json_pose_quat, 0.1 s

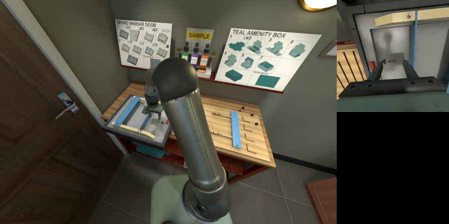R 488 207 102, 1 0 -100, 37 93 1, 57. Base. Camera 10 145 697, 65 -4 -75, -6 -100 0
{"arm": {"position": [0.488, 0.207, 0.102], "rotation": [0.003, 0.189, 0.982, 0.003], "gripper": 0.057}, "base": [0.000, 0.000, 0.000]}

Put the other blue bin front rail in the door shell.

{"arm": {"position": [0.473, 0.144, 0.102], "rotation": [0.001, 0.190, 0.982, 0.000]}}
